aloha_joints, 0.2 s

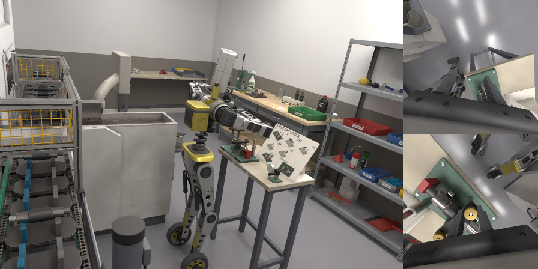R joints 73 2 -85 106 74 -99 38, 291 72 128, 0 0 -100, -91 42 0, 29. L joints 127 82 -117 130 -80 95 -71, 313 319 231, 0 1 -100, 88 -47 0, 60. Torso joints 480. Base. Camera -808 -1735 862, 39 86 -33, 92 -38 12
[2.219, 1.429, -2.034, 2.265, -1.395, 1.658, -1.239, 0.54, 1.270, 0.026, -1.483, 1.856, 1.298, -1.728, 0.658, 0.26, 0.480, 0.000, 0.000, 0.000]

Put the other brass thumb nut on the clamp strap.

[2.215, 1.431, -2.037, 2.267, -1.401, 1.654, -1.238, 0.54, 1.261, 0.027, -1.485, 1.855, 1.293, -1.727, 1.163, 0.17, 0.482, 0.000, 0.000, 0.000]
